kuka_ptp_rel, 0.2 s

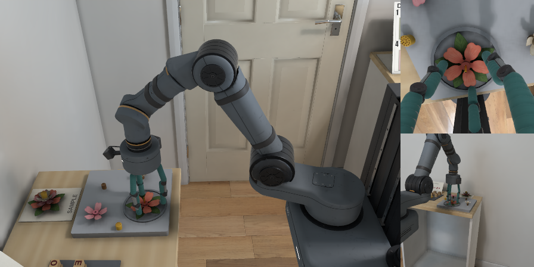R joints 21 -12 22 111 -14 55 126, 534 -106 40, -1 0 -100, 50 -87 -1, 70. Torso joints 688. Base. Camera 375 697 871, 1 -80 -60, -100 1 -2

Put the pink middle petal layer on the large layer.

PTP_REL {A1 -0.15, A2 -0.06, A3 -1.07, A4 -2.50, A5 -1.35, A6 4.36, A7 -2.08}
